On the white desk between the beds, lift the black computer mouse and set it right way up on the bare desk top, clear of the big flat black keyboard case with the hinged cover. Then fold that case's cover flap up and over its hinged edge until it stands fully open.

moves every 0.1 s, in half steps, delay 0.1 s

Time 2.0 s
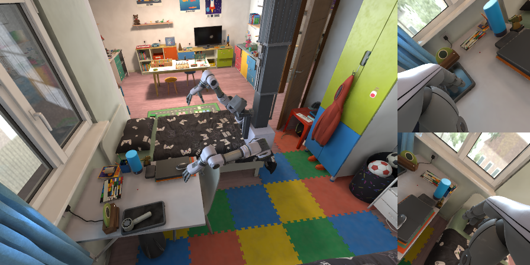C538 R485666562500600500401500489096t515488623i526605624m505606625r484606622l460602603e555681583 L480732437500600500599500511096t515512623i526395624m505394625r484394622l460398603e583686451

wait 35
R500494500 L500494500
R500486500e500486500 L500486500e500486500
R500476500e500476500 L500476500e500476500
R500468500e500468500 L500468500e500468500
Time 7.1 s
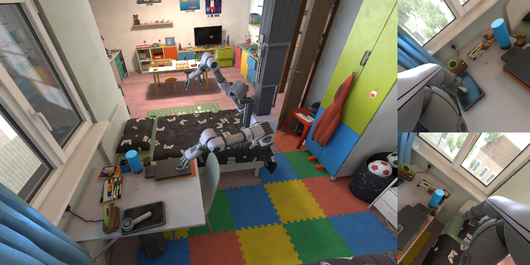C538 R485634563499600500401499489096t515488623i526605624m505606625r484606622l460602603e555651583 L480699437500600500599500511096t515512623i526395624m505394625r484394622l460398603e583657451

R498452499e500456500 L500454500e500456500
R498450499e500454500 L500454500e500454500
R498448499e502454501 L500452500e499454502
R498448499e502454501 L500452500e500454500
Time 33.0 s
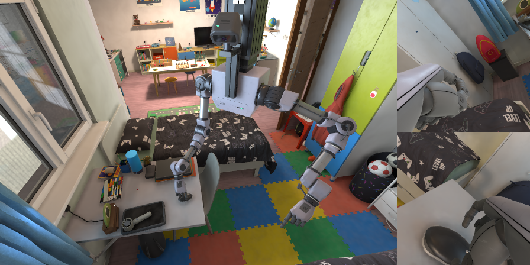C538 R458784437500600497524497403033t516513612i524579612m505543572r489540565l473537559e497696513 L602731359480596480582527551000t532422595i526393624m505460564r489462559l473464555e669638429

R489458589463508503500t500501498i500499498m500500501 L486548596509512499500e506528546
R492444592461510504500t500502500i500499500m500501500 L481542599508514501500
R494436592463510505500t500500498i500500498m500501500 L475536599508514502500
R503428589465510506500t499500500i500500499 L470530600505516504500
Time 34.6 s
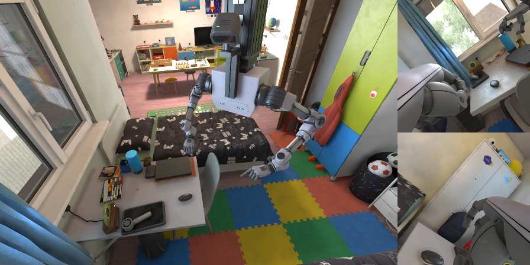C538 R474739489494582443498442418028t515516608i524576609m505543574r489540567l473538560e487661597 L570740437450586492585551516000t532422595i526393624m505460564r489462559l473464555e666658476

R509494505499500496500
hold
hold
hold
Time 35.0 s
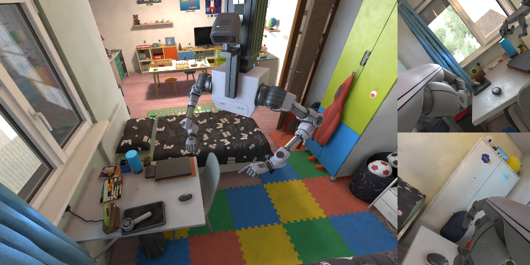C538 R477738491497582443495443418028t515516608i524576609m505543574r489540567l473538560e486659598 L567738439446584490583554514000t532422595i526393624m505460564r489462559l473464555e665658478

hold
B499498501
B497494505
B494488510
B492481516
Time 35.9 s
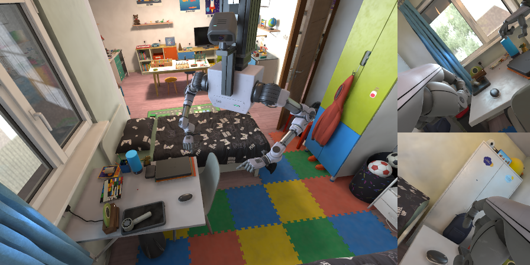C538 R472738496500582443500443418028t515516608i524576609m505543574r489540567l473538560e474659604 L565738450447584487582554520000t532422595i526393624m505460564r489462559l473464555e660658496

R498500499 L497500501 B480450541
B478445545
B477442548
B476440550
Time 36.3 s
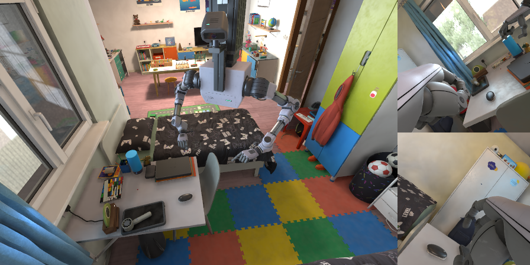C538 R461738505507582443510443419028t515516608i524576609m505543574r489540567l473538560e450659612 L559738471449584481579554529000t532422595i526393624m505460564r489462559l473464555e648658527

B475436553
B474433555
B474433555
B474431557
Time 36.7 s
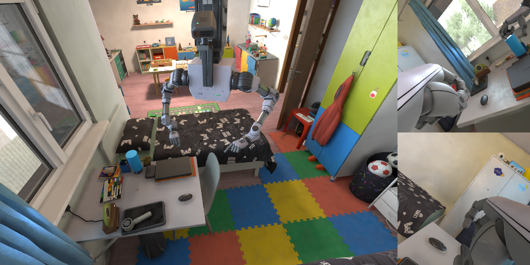C538 R445738515516582445522443421028t515516608i524576609m505543574r489540567l473538560e418659619 L547738496452584474573554541000t532422595i526393624m505460564r489462559l473464555e627658565

B474431556
B474432555
B474432556
B475436553
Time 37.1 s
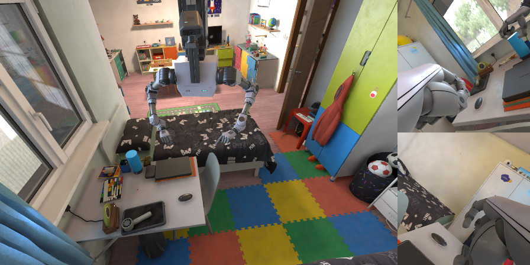C538 R427738521525582448535443426028t515516608i524576609m505543574r489540567l473538560e383659620 L531738520458584466565554553000t532422595i526393624m505460564r489462559l473464555e597658602

B476439551
B476440549
B478445545
B480450541
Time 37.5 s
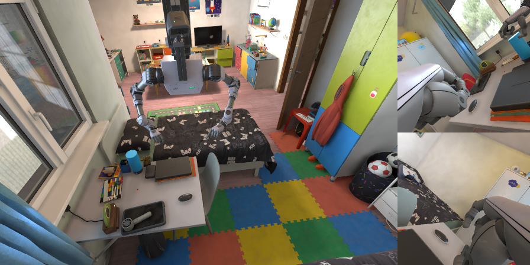C538 R409738525532582453546443432028t515516608i524576609m505543574r489540567l473538560e351659616 L512738540463584460557554562000t532422595i526393624m505460564r489462559l473464555e566658631

B482456537
B484461533
B486467528
B488472523
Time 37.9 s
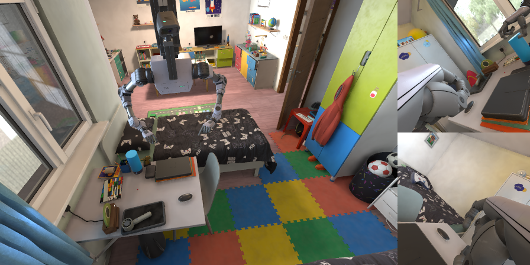C538 R396738526537582457554443438028t515516608i524576609m505543574r489540567l473538560e328659610 L496738552468584456549554568000t532422595i526393624m505460564r489462559l473464555e539658649

R500500500 B491479517
B494485512
B497492507
hold
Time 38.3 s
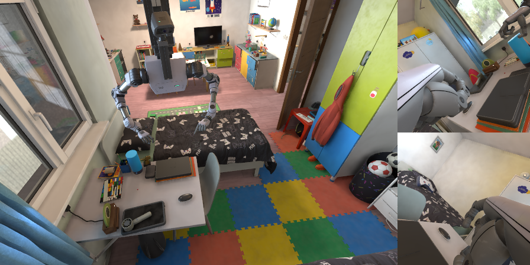C538 R389738526540582459557443441028t515516608i524576609m505543574r489540567l473538560e316659606 L488738557471584454545554571000t532422595i526393624m505460564r489462559l473464555e526658656

hold
hold
hold
hold
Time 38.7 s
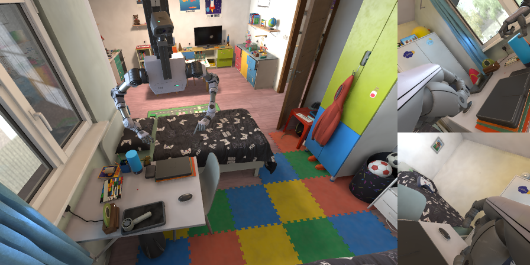C538 R389738526540582459557443441028t515516608i524576609m505543574r489540567l473538560e316659605 L488738558471584454545554571000t532422595i526393624m505460564r489462559l473464555e525658657

hold
R508516501 L489516496
R517536499 L477532493
R525554500 L463548490
R531566501 L456558488
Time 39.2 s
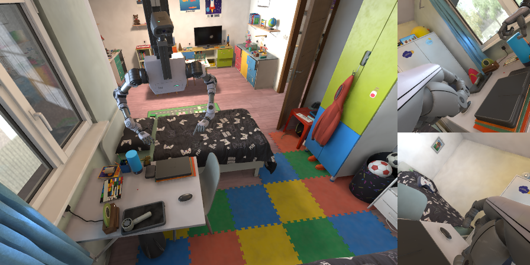C538 R391741526540582459557443441028t515516608i524576609m505543574r489540567l473538560e321663609 L485741557471584454545554571000t532422595i526393624m505460564r489462559l473464555e517663657

R535572503 L449564488
R535572503 L449564488
R535572503 L451564489
R535572503 L452564487
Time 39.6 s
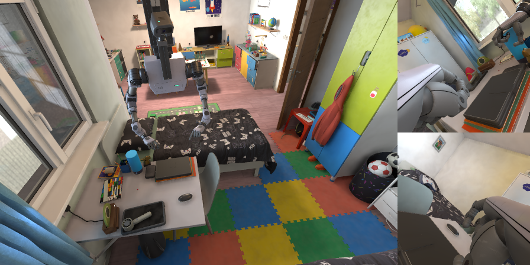C538 R398756526540582459557442441028t515516608i524576609m505543574r489540567l473538560e340676613 L475754555471584454545555571000t532422595i526393624m505460564r489462559l473464555e496674653

R535574503 L449564488
R535572501 L449564488
R530566499500498500500 L451562489
R530564499 L450566486
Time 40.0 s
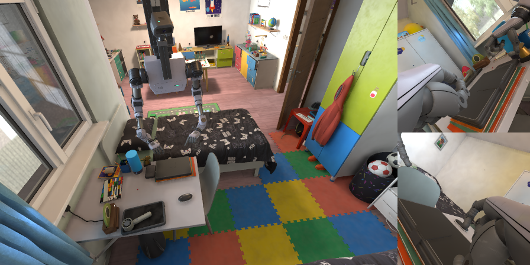C538 R406771527540582459557443441028t515516608i524576609m505543574r489540567l473538560e353685609 L465768552471584454545555571000t532422595i526393624m505460564r489462559l473464555e484682644

R521552494 L450564486
R513538492 L454564487
R506522494 L454562487
L462556486
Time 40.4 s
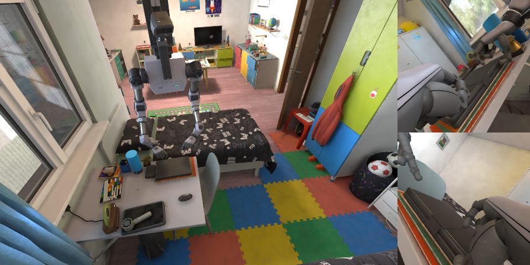C538 R411782526541582459557442442028t515516608i524576609m505543574r489540567l473538560e360691600 L454782549471584454545555571000t532422595i526393624m505460564r489462559l473464555e477688633

L473548487
R500500500 L483536486
R501504496 L493522483
R501508492 L499512483
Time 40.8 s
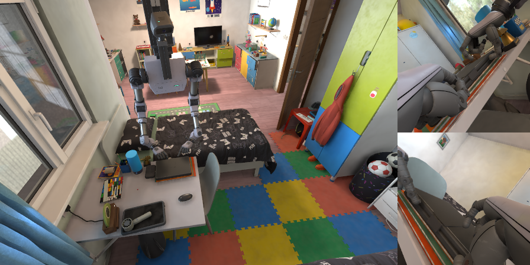C538 R411783525540582459557442442028t515516608i524576609m505543574r489540567l473538560e360691599 L448792546471584454545555571000t532422595i526393624m505460564r489462559l473464555e477693621

R501506490 L503504484
R503504490 L504500489
R502502494 L502502492
R501502496 Li500497498
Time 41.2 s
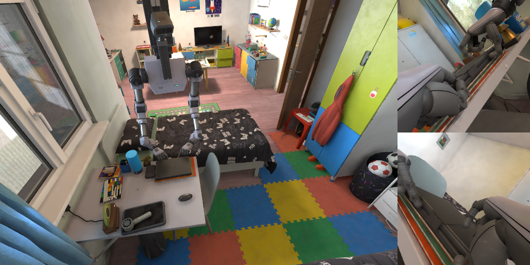C538 R411785524540582459557442442028t515516608i524576609m505543574r489540567l473538560e361692597 L448793543471584454545554571000t532422595i526393624m505460564r489462559l473464555e478694617

R499502496 L502504494i500496498
L501508496i501496497
L501510496i501495496
R501500498 L501508496
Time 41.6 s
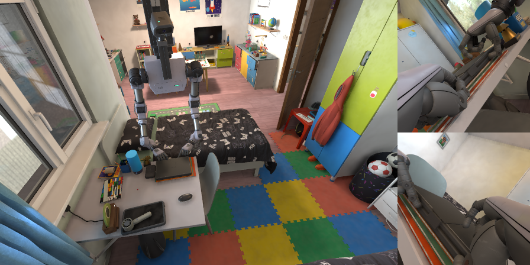C538 R411785523541582459557442442028t515516608i524576609m505543574r489540567l473538560e361692596 L448794542471584454545555571000t532422595i526394624m505460564r489462559l473464555e478695615

R501500496 L499510496i500497496
L499512496i500498497
R499498496 L499512496i500500497
L499514497i500501499
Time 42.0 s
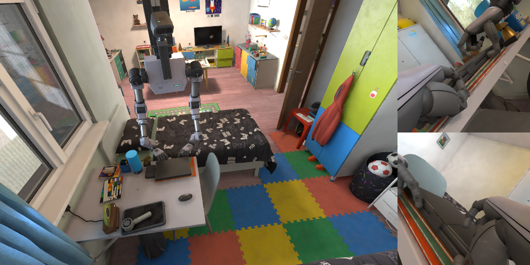C538 R412785522541582459557442442028t515516608i524576609m505543574r489540567l473538560e361692596 L448796542470584454545555570000t532422595i527386618m505460564r489462559l473464555e480696612

R499500497
Li500504503
Li499506504
hold
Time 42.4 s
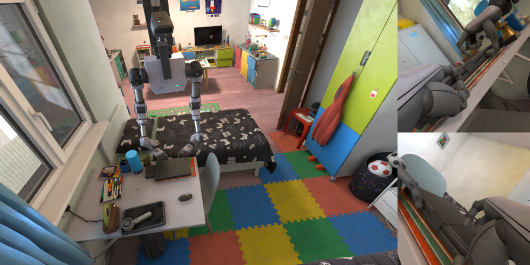C538 R411785522541582459557443442028t515516608i524576609m505543574r489540567l473538560e361692596 L448797542470583453545556570000t532422595i527383616m505460564r489462559l473464555e481696610

Li499507504
Li499508504
Li499508504
R499498497 Li499509504
Li499509505
Li499510505
hold
Li499512505
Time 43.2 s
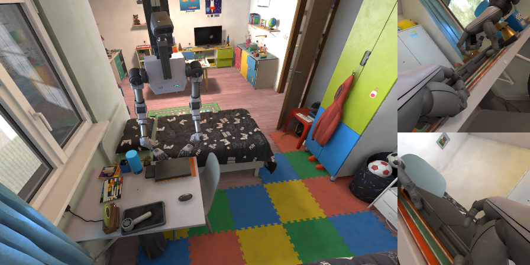C538 R411785522541582459557442442028t515516608i524576609m505543574r489540567l473538560e361692596 L448797542470583453545556570000t532422595i527384619m505460564r489462559l473464555e481696610

R499500496 Li499513505
R501500490 Li499514505
R502498488 Li498515505
R501496492
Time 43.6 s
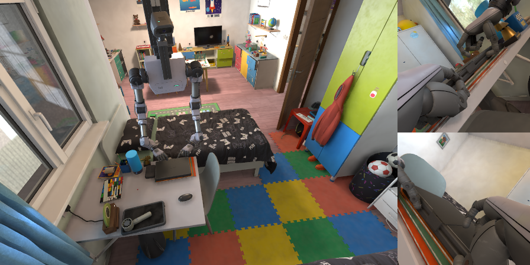C538 R412785521541582459557442442028t515516608i524576609m505543574r489540567l473538560e361693595 L448797542470583452544556570000t532422595i527385619m505460564r489462559l473464555e481696610

R500494494 L501510498i498516506
R500492494t499501500 Li498517506
R500490494 L501510498
R501490496 L501510498i498519506
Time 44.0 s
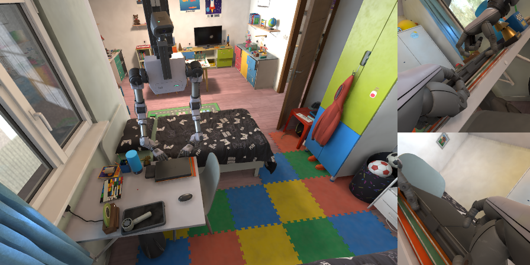C538 R412784520541582459557443442029t516516609i524576609m505543574r489540567l473538560e361692596 L448797541469582452544557569000t532422595i527385620m505460564r489462559l473464555e481696610

R501490498t499502499 Li498520506
R501490498
R501488498t499503498 Li498521505
R499486497t499504498
